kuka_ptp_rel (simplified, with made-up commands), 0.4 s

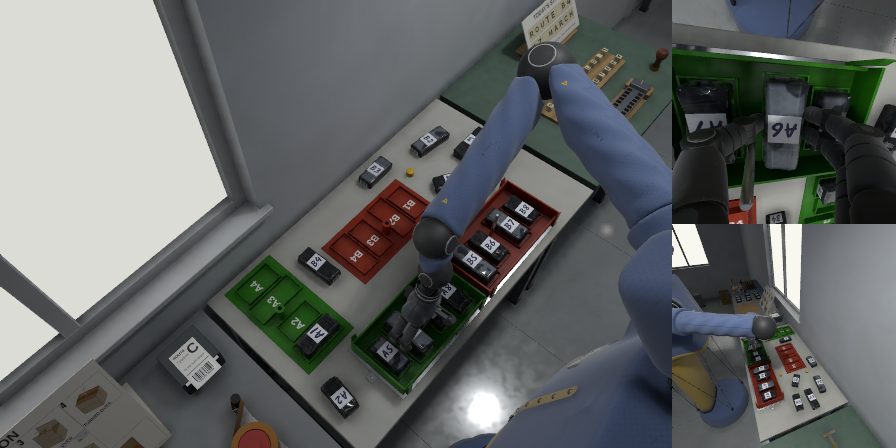R joints 92 27 -117 130 -56 -16 90, 483 -3 48, -2 21 -98, -12 97 21, 47, tips 0 -35 176, 15 35 178, -15 35 178. Torso joints 753. Base. Camera 153 425 1402, 44 -31 -84, -64 -76 -6

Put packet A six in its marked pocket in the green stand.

PTP_REL {A1 -0.23, A2 -0.01, A3 -0.07, A4 -0.20, A5 0.08, A6 -0.16, A7 -0.23}
GRIP(32.7)
SET_thumb({thumb_x 0.0, thumb_y -2.4, thumb_z 0.5})
SET_index({index_x 0.0, index_y 1.6, index_z 1.0})
SET_middle({middle_x 0.0, middle_y 1.8, middle_z 0.4})
